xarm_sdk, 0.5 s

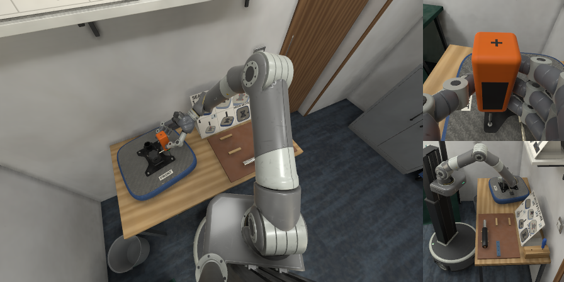R 415 425 263, -58 69 -43, 77 64 -1, 36, tips 0 -30 175, 30 28 178, 0 29 178, -30 29 178. Base. Head 5 57. Camera 10 163 932, 54 5 -84, 9 -100 0
arm.set_servo_cartesian([415.0, 425.4, 263.3, -178.0, -64.4, 128.1])
arm.set_gripper_position(199)
arm.move_thumb(0.0, -30.4, 175.1)
arm.move_index(30.3, 28.0, 178.4)
arm.move_middle(0.0, 28.5, 178.1)
arm.move_ring(-30.3, 29.0, 178.2)
base.move(0.0, 0.0, 0.0)
head.move(5.0, 57.5)

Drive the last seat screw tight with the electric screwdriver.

arm.set_servo_cartesian([413.8, 425.9, 248.2, -178.1, -64.4, 128.1])
arm.set_gripper_position(115)
arm.move_thumb(0.0, -2.8, 165.1)
arm.move_index(30.3, 10.9, 173.1)
arm.move_middle(0.0, 12.3, 172.7)
arm.move_ring(-30.3, 11.6, 172.8)
